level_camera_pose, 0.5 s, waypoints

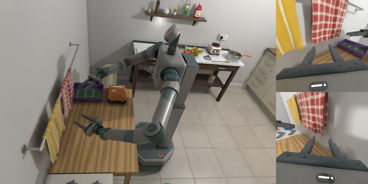R -336 1033 1187, -62 20 -76, -75 17 64, 60. L -277 1029 848, -80 21 56, 53 -18 83, 60. Base. Camera 1238, 9 65 76, 99 -13 0
R416758547438520424425517564060 L431757462420521556553482583060 B500500500

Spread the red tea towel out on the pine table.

R415758543439510421422510562060 L424756455419511557557490582060
